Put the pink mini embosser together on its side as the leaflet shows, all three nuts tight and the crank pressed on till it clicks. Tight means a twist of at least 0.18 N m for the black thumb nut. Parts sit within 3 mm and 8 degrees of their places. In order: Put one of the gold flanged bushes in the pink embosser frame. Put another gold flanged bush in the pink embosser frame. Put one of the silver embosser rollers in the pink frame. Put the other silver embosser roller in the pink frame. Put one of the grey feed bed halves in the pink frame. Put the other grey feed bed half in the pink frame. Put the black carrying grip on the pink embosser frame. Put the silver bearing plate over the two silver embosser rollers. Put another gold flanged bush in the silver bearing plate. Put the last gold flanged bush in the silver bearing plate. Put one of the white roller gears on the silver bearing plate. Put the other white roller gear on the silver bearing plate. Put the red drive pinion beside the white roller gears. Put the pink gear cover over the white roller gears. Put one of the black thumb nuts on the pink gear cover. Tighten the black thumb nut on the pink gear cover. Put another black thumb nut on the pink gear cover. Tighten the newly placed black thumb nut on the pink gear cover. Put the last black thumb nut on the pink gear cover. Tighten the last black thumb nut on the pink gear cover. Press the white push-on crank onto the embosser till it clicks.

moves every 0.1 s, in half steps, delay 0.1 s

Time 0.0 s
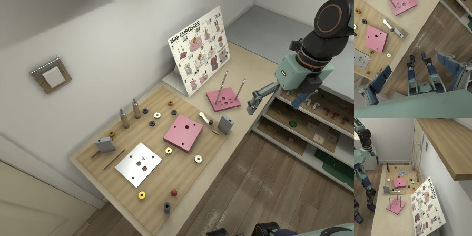C556 R577611334500600500598500518138e595497260

hold
B505503500
B516508500
B529515500
B536518499
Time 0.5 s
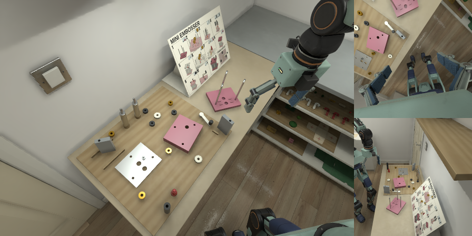C556 R575611337500600501598500518138e593497262

B532516499
B518509500
hold
hold
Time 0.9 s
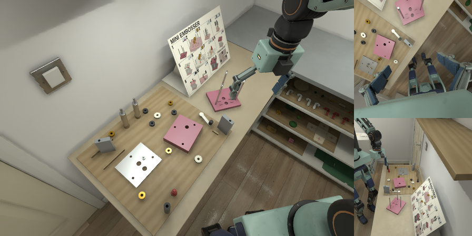C556 R567612348500600500598500518138e584497274

hold
hold
hold
hold
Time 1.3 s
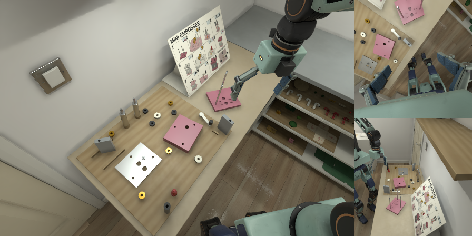C556 R567611347500600500598500518138e584497273

R482516512500500500460
R462532525500498500460
R443548539500498500460
R433556547500498500460
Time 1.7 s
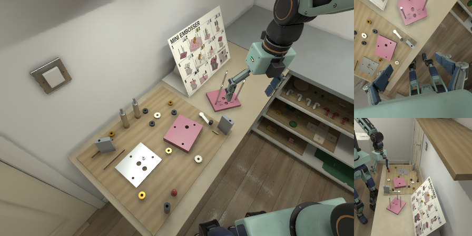C556 R562616351500600500598500518124e583499278

R429560549500496500460
R428560550502496501460
R429560549502496501460
R429560549502498501466
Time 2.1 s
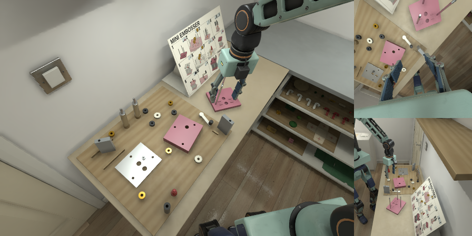C556 R546629361500600499598500521067e576506295

R429560549502498501500
R429560549502496501500
R431560550
R430560552503498502500
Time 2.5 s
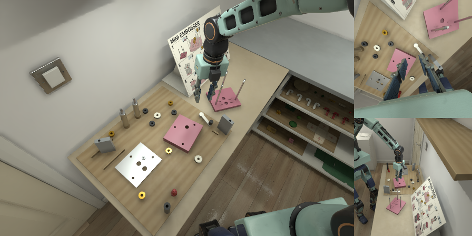C556 R531642371500600499597500523040e567519309

R429560549503496502500
R429560549
R430560552502498501500
R431560550502498501500
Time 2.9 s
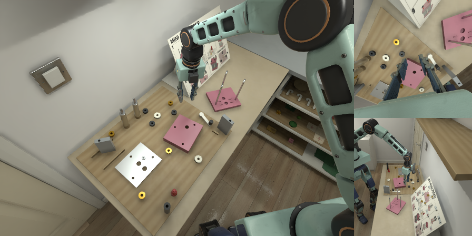C556 R515655382500600499597500525040e556535320

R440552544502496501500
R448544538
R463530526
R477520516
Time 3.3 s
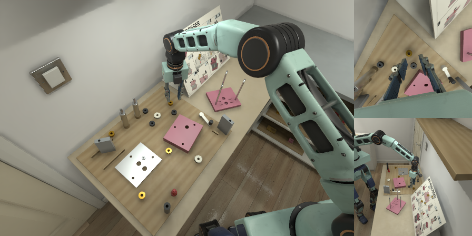C556 R502666390500600499596500527040e547555326

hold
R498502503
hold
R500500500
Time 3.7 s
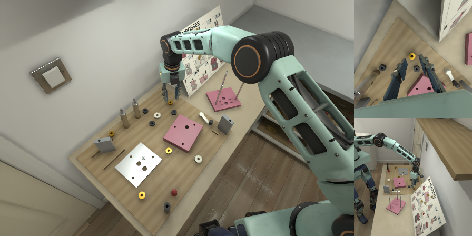C556 R500668392500600500596500527040e545560327

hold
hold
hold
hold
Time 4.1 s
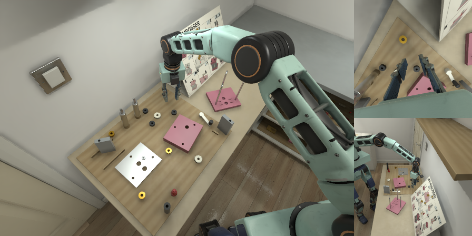C556 R500668392500600500596500527040e545560327

hold
hold
R487494523506498502500
R476492547512498503500
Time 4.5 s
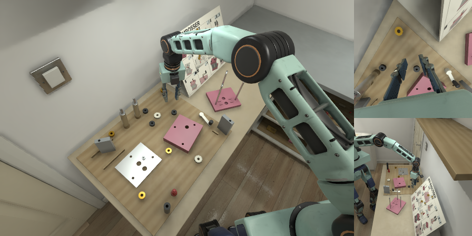C556 R500668392500600500596500527040e545560327

R470496559515500503500
R468506563517500504500
R476526547514500504500
R486544529
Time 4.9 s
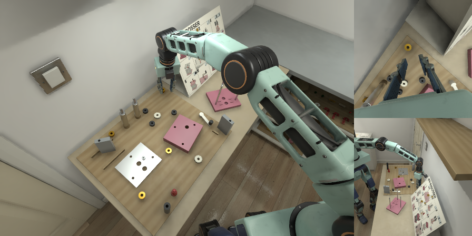C556 R493668405497599511596500528040e542569328

R493542514504500501500
R497532505
R500514500
R502504501
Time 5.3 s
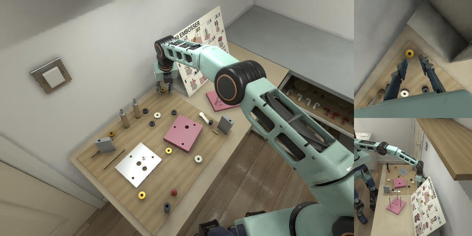C556 R492675407496599513596500528040e541580328

hold
R500500500500500500460
hold
hold
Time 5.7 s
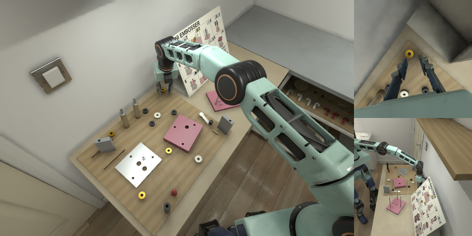C556 R492676407496599513596500528035e541580328

hold
hold
hold
hold
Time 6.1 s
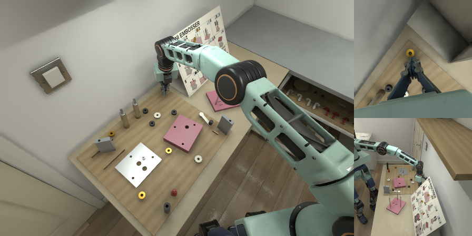C556 R492675407496599514596500528000e541580328

hold
R500500500500500500540
hold
hold
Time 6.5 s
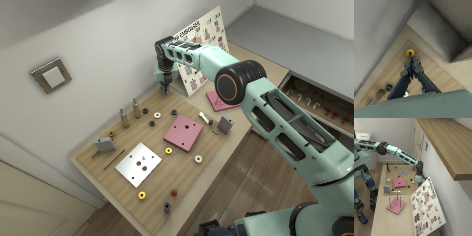C556 R492675407496599514596500528005e541580328

hold
hold
hold
R500492500
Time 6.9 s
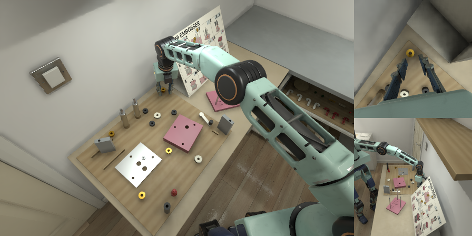C556 R492675407496599514596500528040e541580328

R500478500
R500470500
R500474500
R500486500
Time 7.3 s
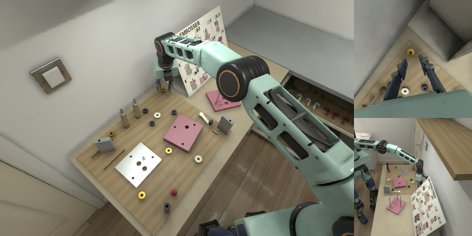C556 R492671407496599514596500528040e541576328

hold
hold
hold
R501492474499508502500
R503486445497514501500
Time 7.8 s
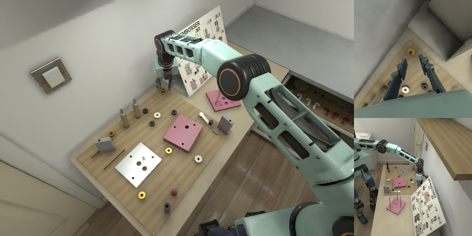C556 R492670407496599513596500528040e541575328

R505480417496520502500
R506484401494524501500
R507486392493526500500
R508488390491526499500
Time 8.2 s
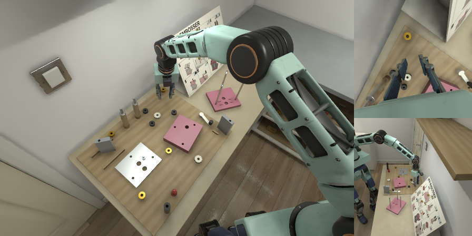C556 R493667391496599512599502513040e541554322

R507488392491526499500
R507486392493526500500
R506486391493526500500
R507486392491526499500
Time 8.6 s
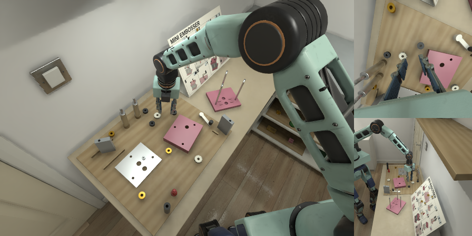C556 R495664367498600508600503493040e540537311

R508488395491526499500
R506488394492526497500
R506492401492526497500
R506502412494522498500
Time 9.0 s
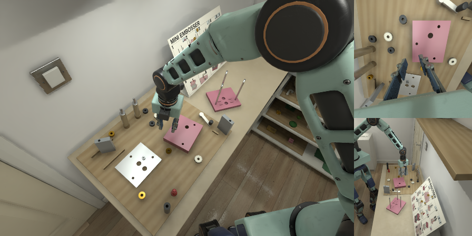C556 R497661344499600503596502473040e538526299

R503526437495514497500
R502544461497510498500
R502544482
R502532494
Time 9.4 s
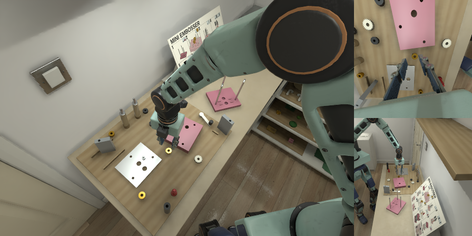C556 R498666329500600501592500461040e535525294

hold
R500504500
hold
hold
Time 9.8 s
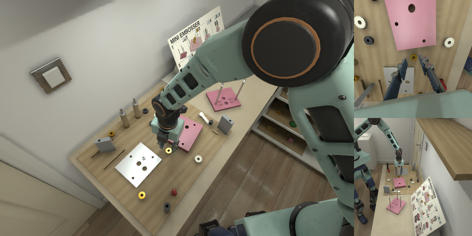C556 R498670329500600500592500461040e533527295

hold
R502514501
R503528499
R503530499
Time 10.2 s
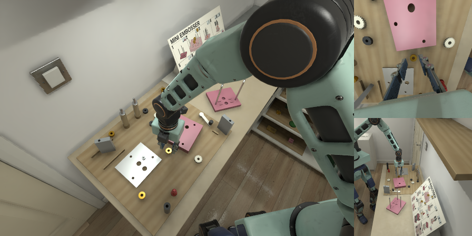C556 R498672329500600500592500461040e533528296

R500520500
R500510500
hold
hold
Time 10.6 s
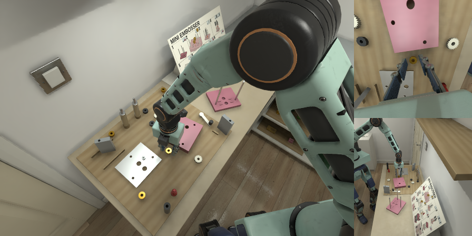C556 R498676328500600500592500461040e531531297

R500500500500500500460
hold
hold
hold
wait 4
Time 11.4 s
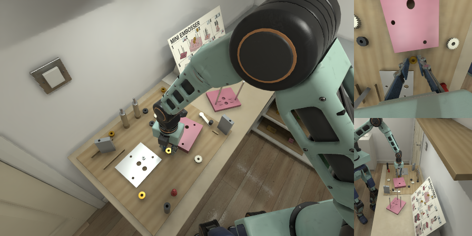C556 R498676328500600500592500461025e531531297

hold
hold
hold
hold
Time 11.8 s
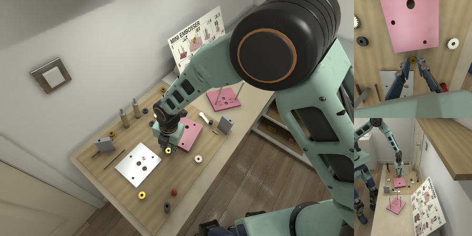C556 R498676328500600500592500461024e531531297

R505472503500502500500
R512444511500504500500e535462494
R530432527500512500500e547456498
R549436545498518499500e550460500
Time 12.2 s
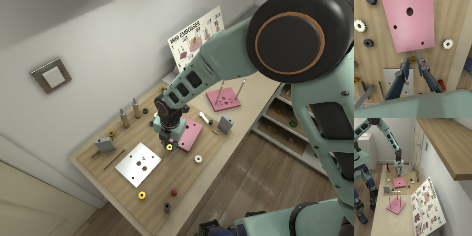C556 R500668330500600501591500459024e535527296

R563444557498524499500e550468507
R570454564500528500500e545476511
R574460566500528500500
R574460569500528500500
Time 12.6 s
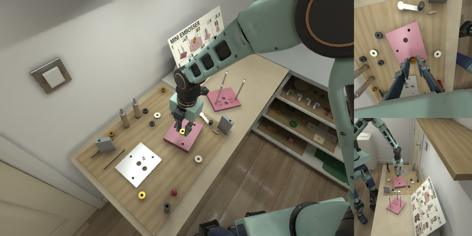C556 R514656343500600500582500442024e546520297

R574458569501528498500
R574458569501528498500
R574458566500528500500
R574458566500528500500
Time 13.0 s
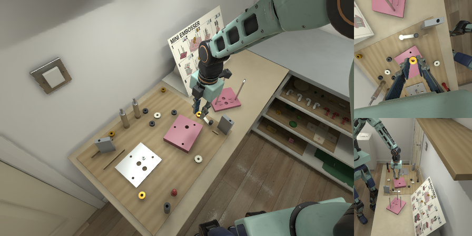C556 R530647358500600500567500426024e554517300

R574460566501528498500
R573460568501528498500
R573460568500528500500
R574462566500528500500
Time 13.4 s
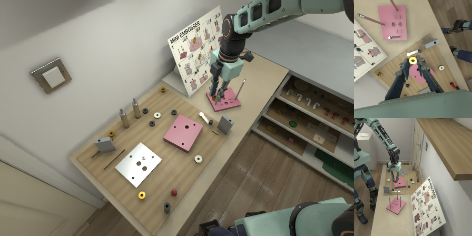C556 R546638373500600500550500413024e561516304

R572466565501528498500
R567476562501526498500
R553504550500522500500
R541536539500516500500
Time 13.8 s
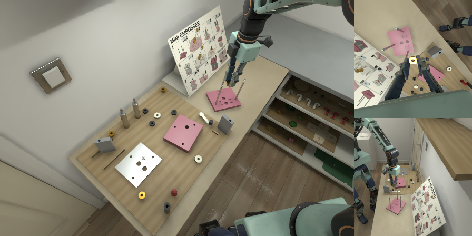C556 R561632387500600500531500405024e566519310

R527570525501510498500
R518594517503506499500
R514606512503504499500
R514606512503506499500
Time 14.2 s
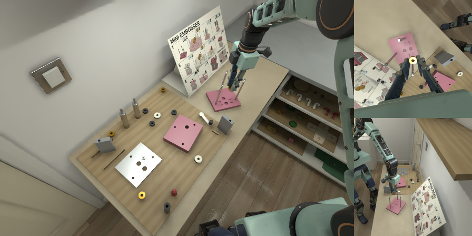C556 R567648393500600500524500403024e567529319

R511594509
R506580506502502501500
R503554502502502501500
R502532501
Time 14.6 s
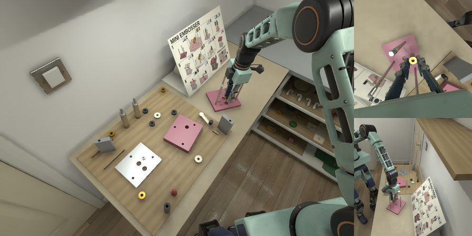C556 R569668395500600500522500402024e567540327

R502516501
hold
R500500500
hold
hold
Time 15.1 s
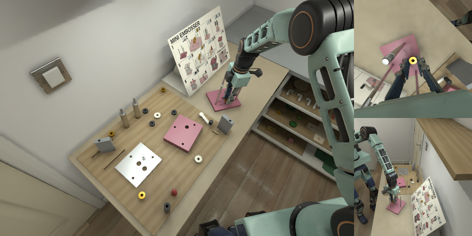C556 R569671395500600501521501402024e568543329

hold
R500500500
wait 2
R500506500
R503512499
R503512499
R502508501
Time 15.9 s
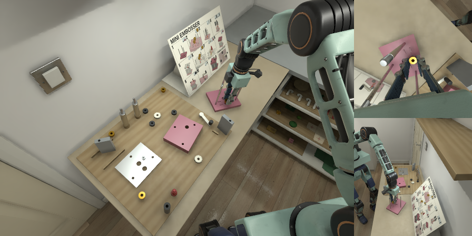C556 R569672395500600500521500402024e568544329

R502506501
R503504502
R501504503
R496504502
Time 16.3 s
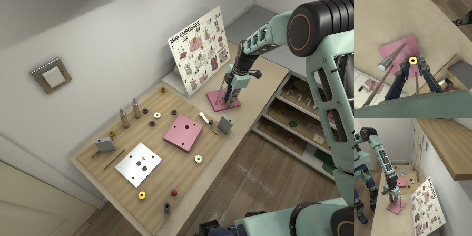C556 R570673395500600501521501402024e568545330

R494504498
R493504496
R499504494
R503504495
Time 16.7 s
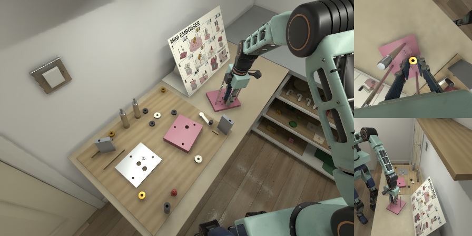C556 R569673395500600501521501402024e567545329

R505506496
R504506501
R502502501
R500502500
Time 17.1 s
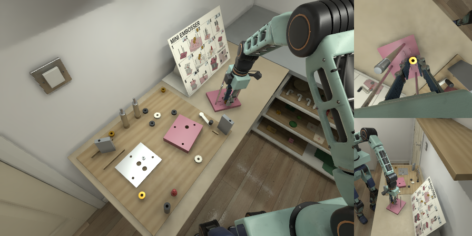C556 R570674395500600500521500402024e568545330

hold
hold
hold
R500504500
R500510500
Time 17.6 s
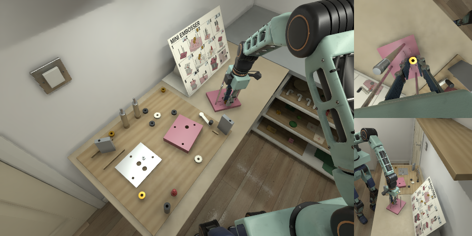C556 R570674395500600501521501402024e568545330

hold
R500504500
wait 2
R500504500500500500510
R500504500500500500507
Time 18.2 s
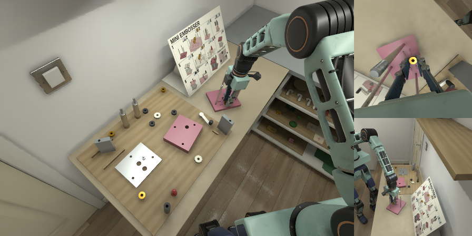C556 R570675395500600501521500402024e568546330

hold
hold
hold
hold
R500480500
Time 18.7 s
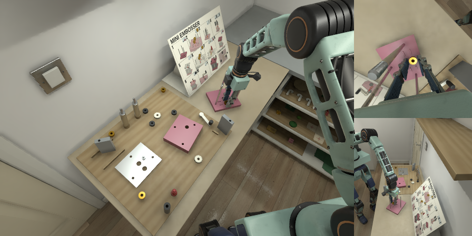C556 R570676395500600501521500402031e568546330

R500456500
R499430502
R499416502
R499410502
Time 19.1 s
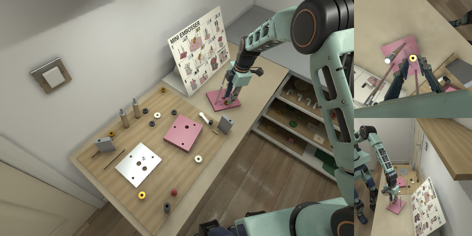C556 R570667395500600501521501402031e568541327

R500414500498500499500
R501428498
R500442500
R499458502
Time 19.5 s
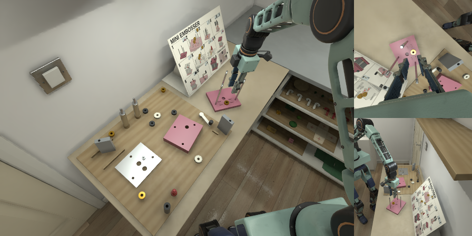C556 R570649395500600501521501402031e568531321

R499474502
R500488500
hold
R500500500
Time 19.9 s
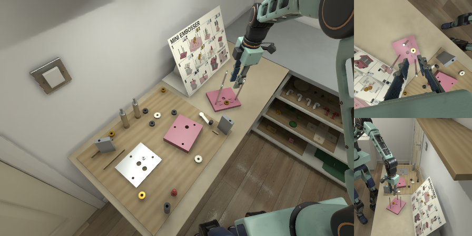C556 R570642395500600500521500402031e568528319

hold
hold
B505497500
B512493500
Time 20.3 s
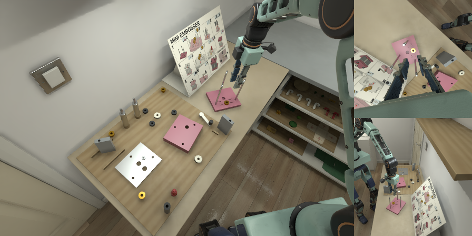C556 R570642395500600500521500402031e568528319

B514492500
hold
hold
hold
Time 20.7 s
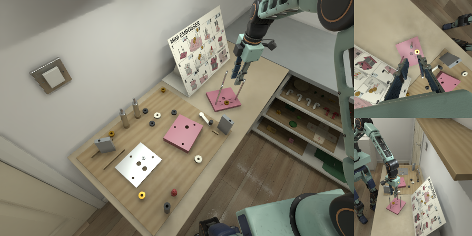C556 R572643400500600500521500402031e570528324

hold
hold
hold
R498496496500500500509
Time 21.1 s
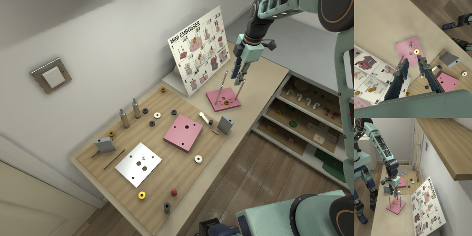C556 R571642399500600500521500402031e570528323

R485482483
R470464466500498500500
R451458443500496500500
R436464426500494500500
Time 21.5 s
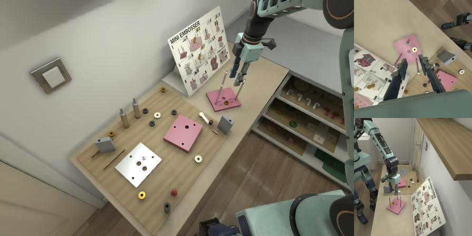C556 R568638395500600500522500402040e569524319

R429484419498494499500
R427504418498494499500
R429520419498494499500
R427528418499494502500
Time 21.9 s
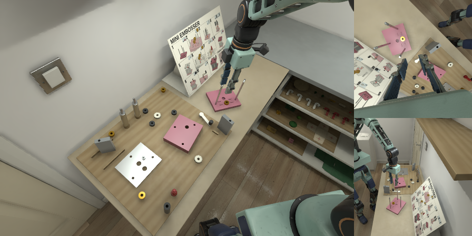C556 R553635378501600501526501403040e564515307

R427530418499496502500
R429530419498496499500
R430532417498494499500
R429532416499494502500
